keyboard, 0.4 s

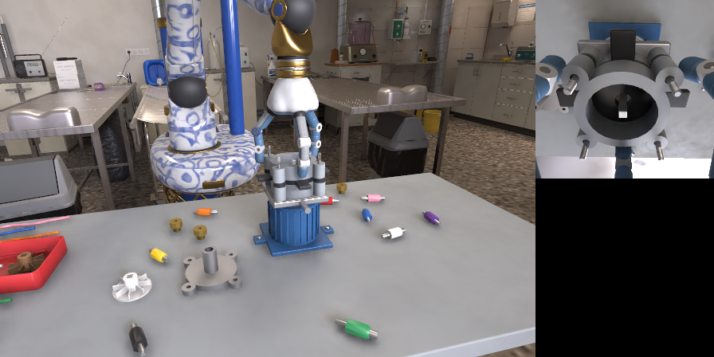R 40 198 611, -1 100 1, 96 1 -29, 108, tips 0 -64 147, 52 29 147, -54 30 147. Base. Camera 1160, -1 36 93, 100 3 0

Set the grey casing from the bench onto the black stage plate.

> r3 z14 thumb 0 -6 -1 index 8 5 0 middle -8 5 0
